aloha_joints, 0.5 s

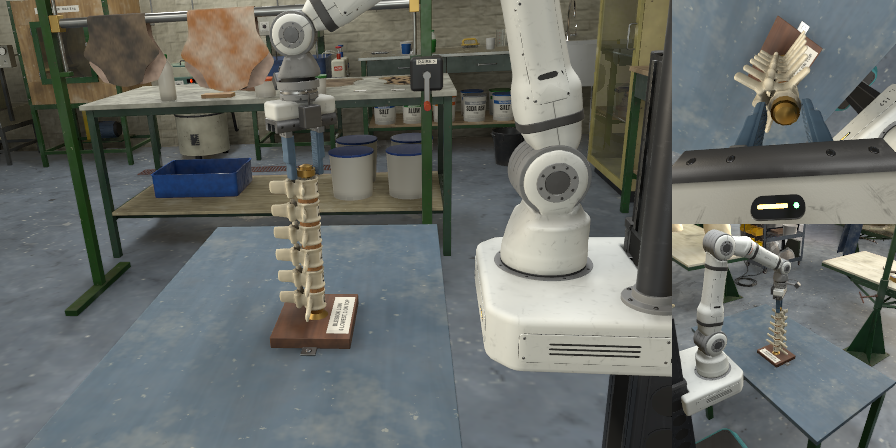R joints -5 5 115 0 61 -123, 467 38 301, -1 0 -100, -78 -63 1, 40. Torso joints 525. Base. Camera 245 1035 557, 16 -93 -33, -99 -15 -6
[-0.095, 0.080, 2.006, -0.004, 1.063, -2.152, 0.36, 0.525, 0.000, 0.000, 0.000]

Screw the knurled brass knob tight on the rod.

[-0.093, 0.077, 2.008, -0.001, 1.057, -2.815, 0.23, 0.525, 0.000, 0.000, 0.000]
